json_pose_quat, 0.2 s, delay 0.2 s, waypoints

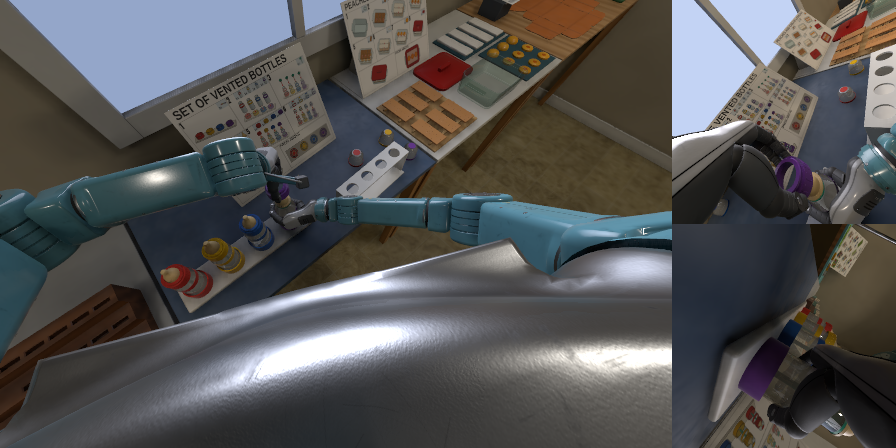R 458 64 63, 82 50 -27, -52 86 0, 11, tips 15 29 121, 21 60 122, 4 49 122. L 427 43 196, 0 0 -100, -100 9 0, 47, tips 15 -12 124, 21 -74 125, 4 -74 126. Base. Camera 96 -15 645, 41 -10 -91, -25 -97 0
{"right": {"position": [0.458, 0.064, 0.063], "rotation": [0.581, -0.215, 0.768, 0.162], "gripper": 0.011, "thumb": [0.015, 0.029, 0.121], "index": [0.021, 0.060, 0.122], "middle": [0.004, 0.049, 0.122]}, "left": {"position": [0.427, 0.043, 0.196], "rotation": [0.002, 0.674, -0.738, -0.001], "gripper": 0.047, "thumb": [0.015, -0.012, 0.124], "index": [0.021, -0.074, 0.125], "middle": [0.004, -0.074, 0.126]}, "base": [0.000, 0.000, 0.000]}

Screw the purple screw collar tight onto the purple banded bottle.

{"right": {"position": [0.458, 0.064, 0.062], "gripper": 0.000, "thumb": [0.017, 0.056, 0.112], "index": [0.021, 0.048, 0.119], "middle": [0.005, 0.043, 0.119]}, "left": {"position": [0.432, 0.041, 0.151], "rotation": [0.002, 0.674, -0.738, 0.000], "gripper": 0.033, "thumb": [0.015, -0.032, 0.121], "index": [0.020, -0.062, 0.123], "middle": [0.005, -0.066, 0.124]}}
